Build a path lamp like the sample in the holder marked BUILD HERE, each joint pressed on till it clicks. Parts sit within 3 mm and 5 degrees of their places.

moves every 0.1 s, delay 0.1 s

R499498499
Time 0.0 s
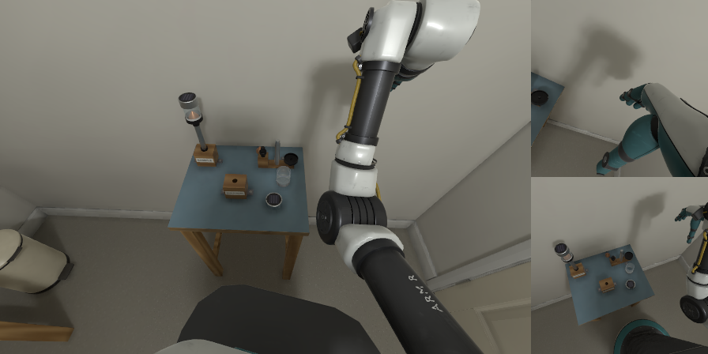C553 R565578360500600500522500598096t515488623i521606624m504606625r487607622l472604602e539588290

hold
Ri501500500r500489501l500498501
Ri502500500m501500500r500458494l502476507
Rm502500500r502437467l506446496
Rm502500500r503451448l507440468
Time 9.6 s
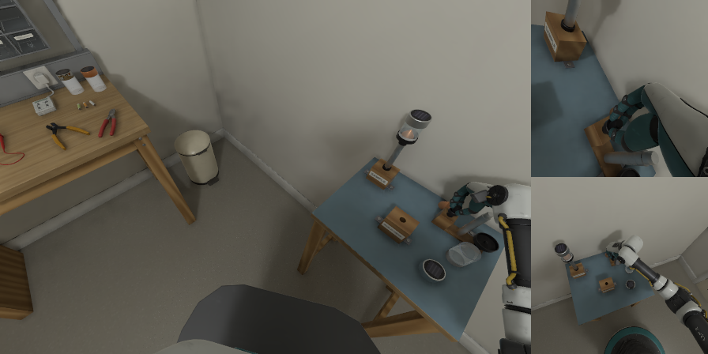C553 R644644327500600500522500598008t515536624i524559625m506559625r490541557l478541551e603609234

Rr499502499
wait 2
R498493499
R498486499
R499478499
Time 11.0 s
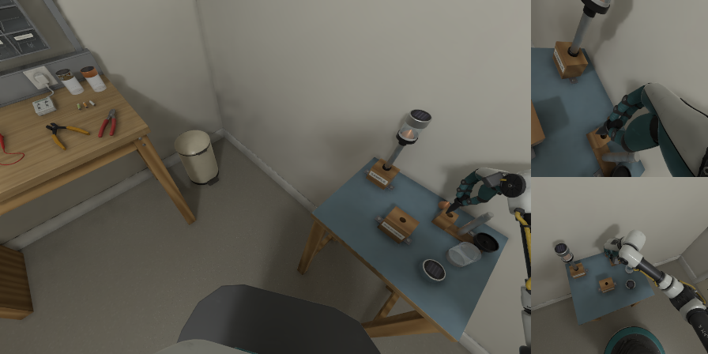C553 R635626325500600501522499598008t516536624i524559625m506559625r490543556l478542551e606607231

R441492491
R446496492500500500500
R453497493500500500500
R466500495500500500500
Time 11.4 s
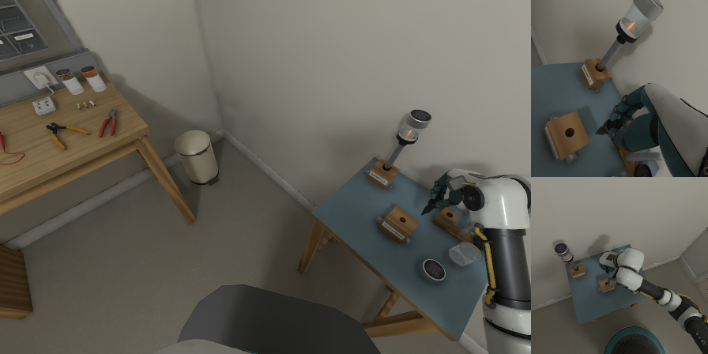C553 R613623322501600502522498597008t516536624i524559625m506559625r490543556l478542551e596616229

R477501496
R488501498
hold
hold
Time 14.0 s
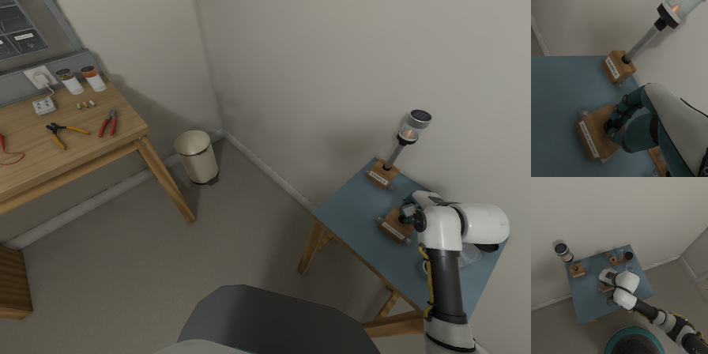C553 R603643320502600504522496597011t516534624i524561626m506560625r490543556l478542551e579627224

Rt500492500i500508500m500508500r500498504l500499504
Ri499506500m500507500r500499504l500499503
Rt499496500i499503500m500503500r500498507l501498506
Ri499500500l501499503
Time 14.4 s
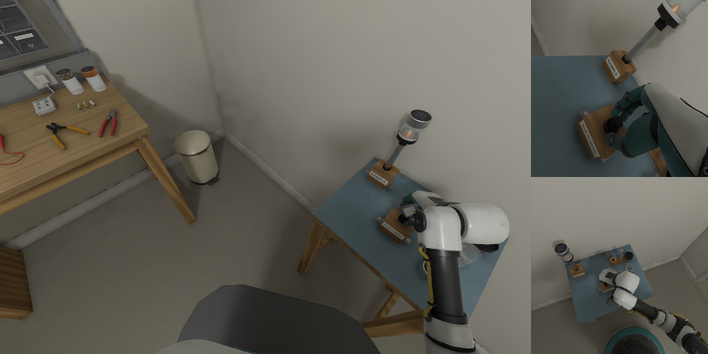C553 R603643320501600504522496597027t515526624i524568626m506568625r490541561l478540555e579627224

Ri500499500r500500503l500500503
Rr500500502l500500502
Rr500500502
hold
Rr500500501l501500501
Rr500500501
hold
R499495500
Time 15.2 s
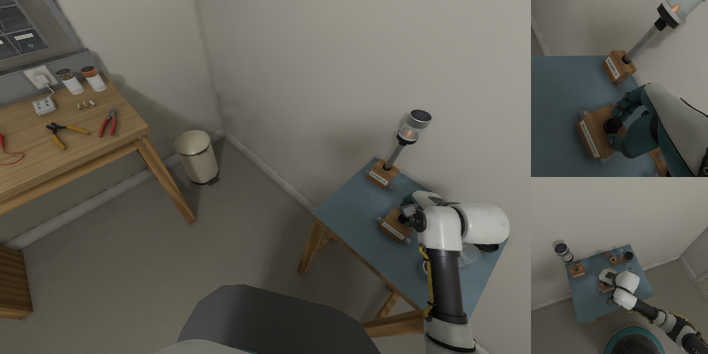C553 R603643320502600504522496597027t515526624i524567626m506568625r490540566l479539559e579627224

R499489500
R501482500t500497500i500503500m500503500
R503479499
R512479499i500503500
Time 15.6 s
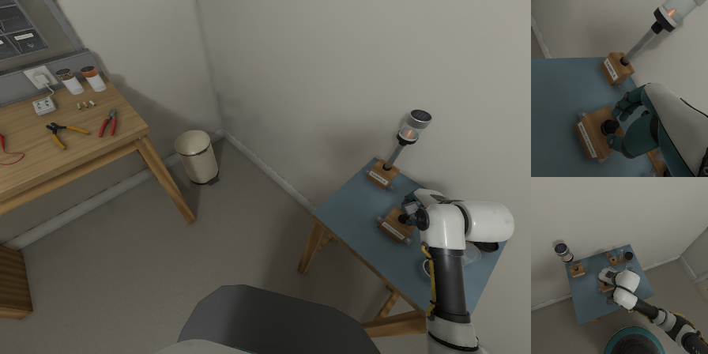C553 R604639320502600504522496597028t515525624i524568626m506568625r490540566l479539559e580626224

R524481498499500500500
R537482497
R547483496499500501500
R552484496499500501500
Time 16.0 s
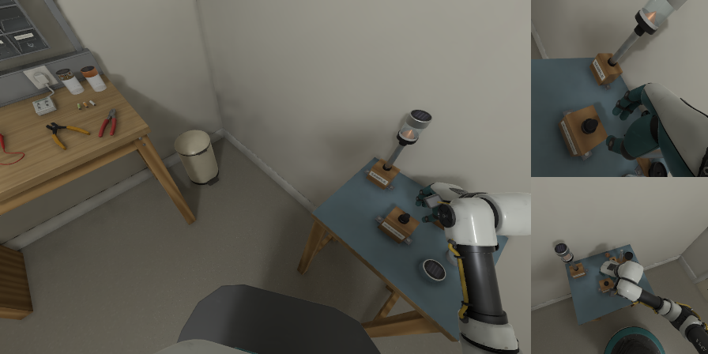C553 R613632320502600503522496597033t515523624i524571626m506571625r490540566l479539559e594619223

R554485496
R553487496499500500500
R553489496
R548491496499500500500
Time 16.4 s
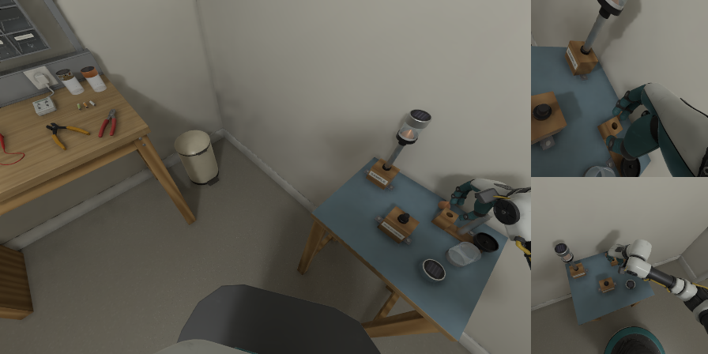C553 R633627318501600502522498598033t515523624i524571626m506571625r490540566l479539559e612602219

R541493497
R530496497499500500500
R520499498
R511499498
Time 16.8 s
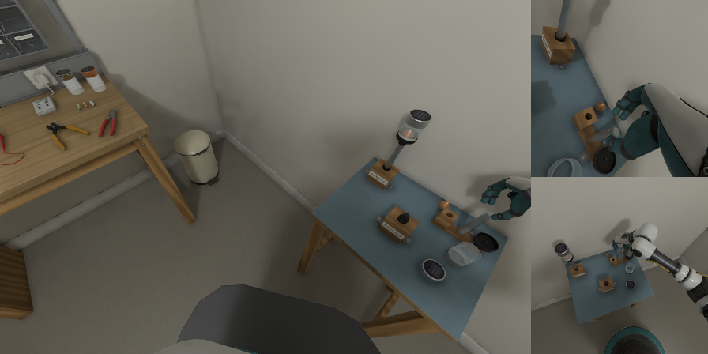C553 R650625317500600500522500598033t515523624i524571626m506571625r490540566l479539559e617595221

hold
hold
hold
R499504500
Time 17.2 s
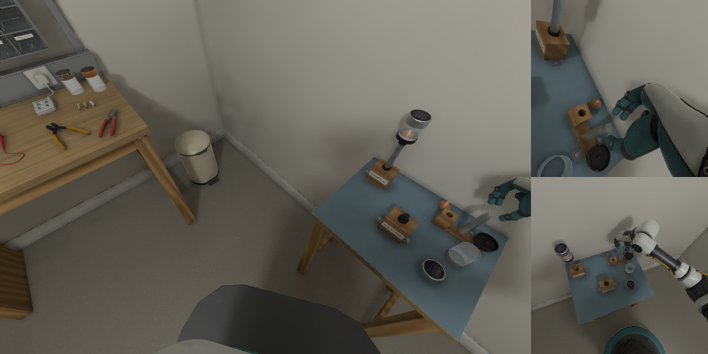C553 R654626317500600500522500598033t515523624i524571626m506571625r490540566l479539559e617594221

R499511500
R498520500
R498525499
R498525499
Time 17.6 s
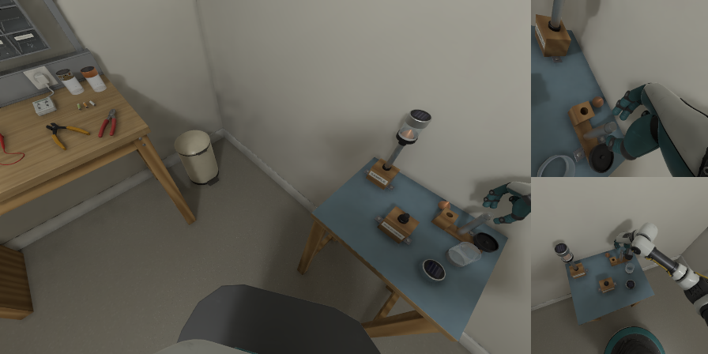C553 R653631317500600500522500598033t515523624i524571626m506571625r490540566l479539559e616596222

R499521499
R499515500
R498510500
hold
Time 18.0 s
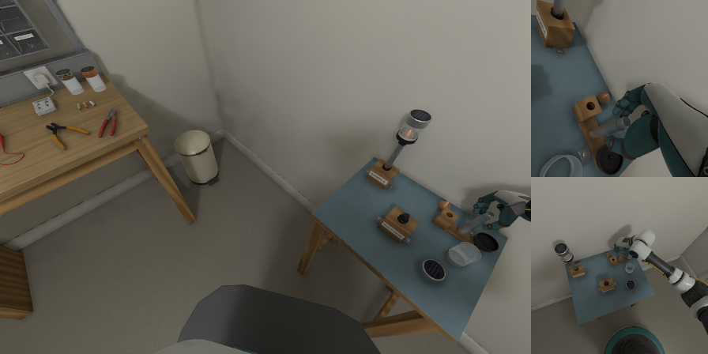C553 R653640317500600500522500598033t515523624i524571626m506571625r490540566l479539559e612601223

R499500499
hold
Rt500506500i500494500m500495500
hold
Rt500505500i500494500m500495500
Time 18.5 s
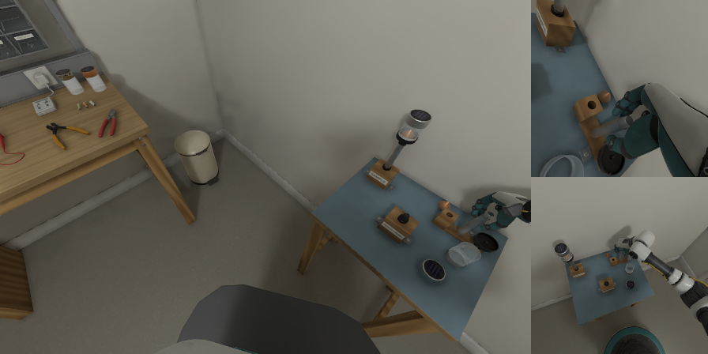C553 R653641317500600500522500598027t515526624i524568626m506568625r490540566l479539559e612601223

Rt500505500i500494500m500495500
Rt500504500i500494500m500495500
Rt500504500i500494500m500495500
Rt500500499i500493500m500494500
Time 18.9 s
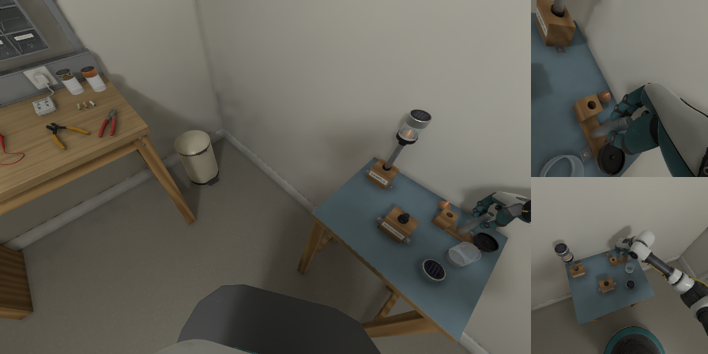C553 R653641317500600500522500598016t515531625i524561626m506562626r490540566l479539559e612601223

Rt501507498i499496499m500497499
Rt502522493i498491496m499492496r500500498l500500498
Rt504534486i497487494m499488493r500500497
Rt504534484i497484493m499485492r500500497l501500497
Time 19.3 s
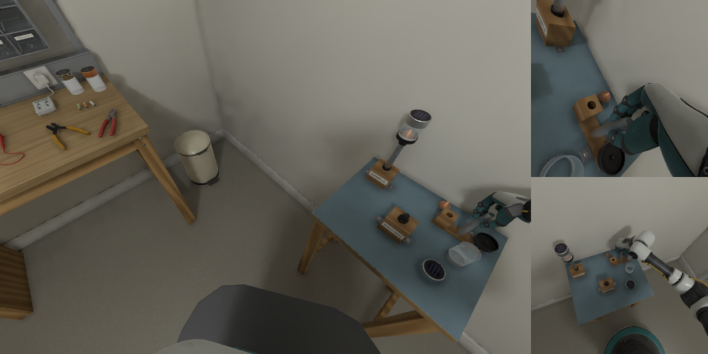C553 R653641317500600500522500598012t515533624i524558626m506560625r490540565l479539558e612601223

Rt504534484i496482492m499483491r500500497
Rt504533485r500500497l501501498
Rr500500497l500500498
Rr500500497l500500498
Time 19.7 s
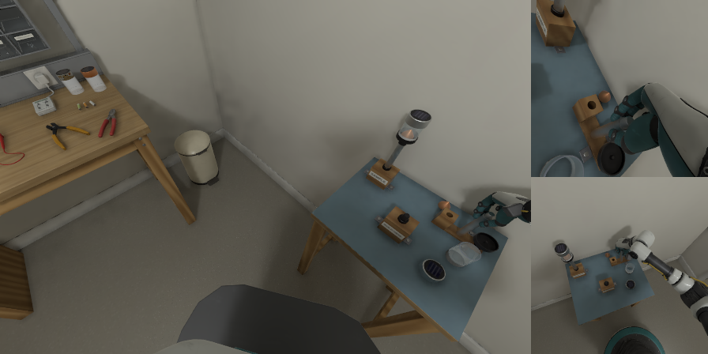C553 R653641317500600500522500598010t515534624i522559626m504560625r490540561l479540555e612601223

hold
Ri498481492r500501497l500501498
R499497499
hold
Rt503532484r500501499l500501499
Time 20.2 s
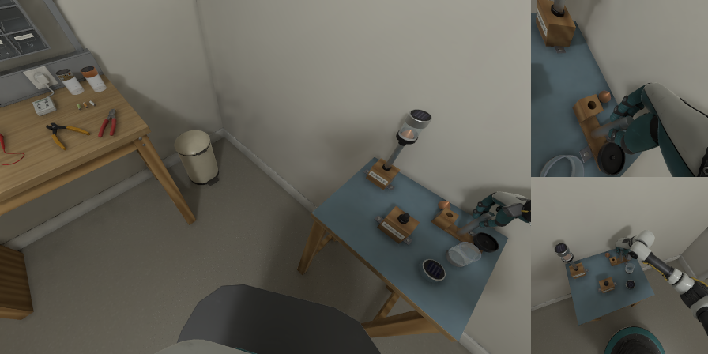C553 R653641317500600500522500598009t515535624i524557625m504560625r490541557l478541552e612601222

hold
hold
R499491499t502531485m501482491r500501499
R499483499
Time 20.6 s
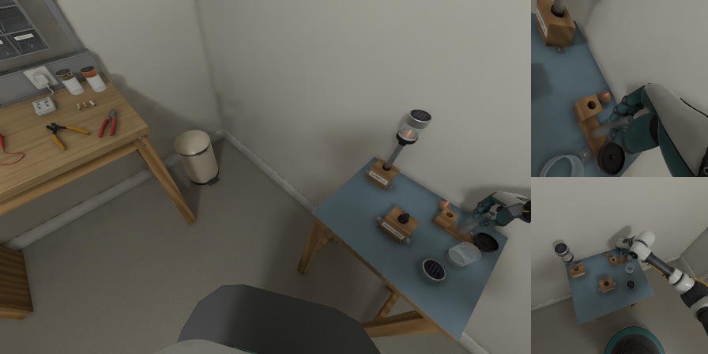C553 R653641317500600500522500598009t515535624i524557625m504560625r490542557l478542552e612601222

R498474499
R495470500
R485466500
R472466501501500500500
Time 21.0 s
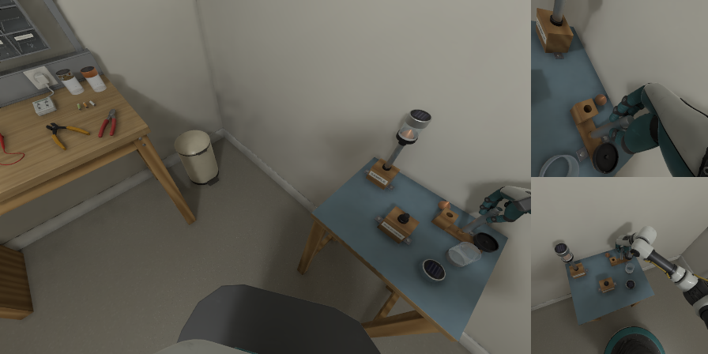C553 R652631317500600500522500598009t515535624i524557625m504560625r490543556l478542551e615596221

R458469502
R449473503502500500500
R443477504
R442482503
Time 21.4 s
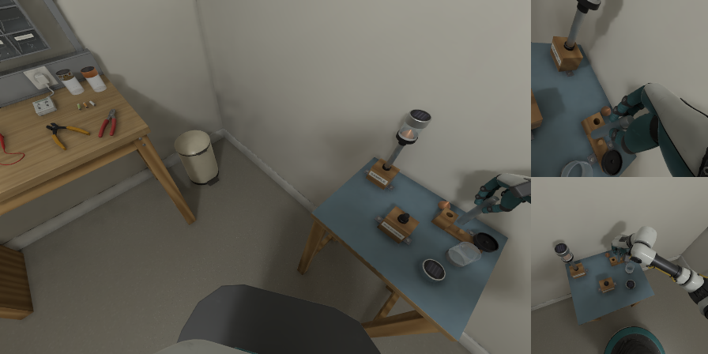C553 R639621318501600502522498597009t515535624i524557625m504560625r490543556l478542551e616596218

R442486504501500500500
R444488504501500500500
R449491504501500500500
R457494503501500500500
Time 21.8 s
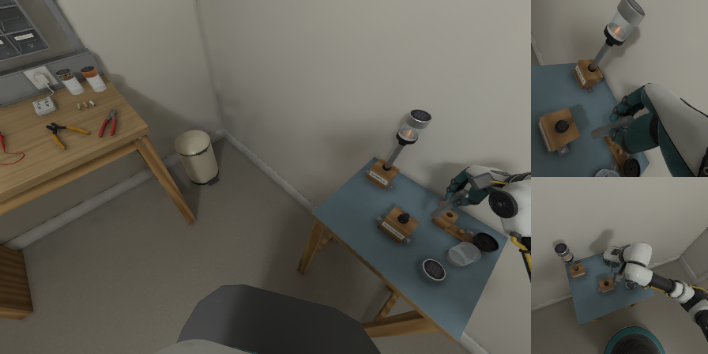C553 R617615319501600504522496597009t515535624i524557625m504560625r490543556l478542551e607607224

R470498502
R481500501
R491500500
hold
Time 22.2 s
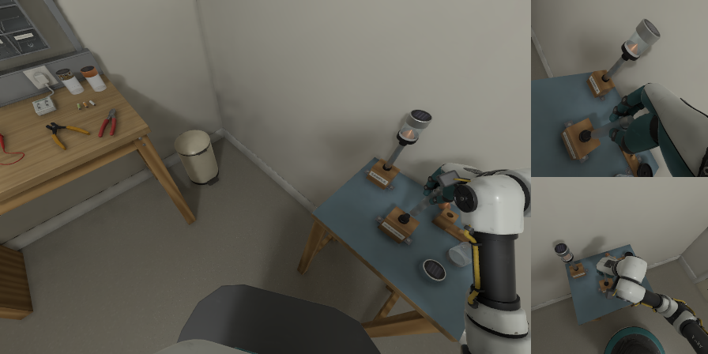C553 R605615320501600505523495597009t515535624i524557625m504560625r490543556l478542551e592618233

R498498500
hold
Rt501531486m501481490l500500499
R497499500
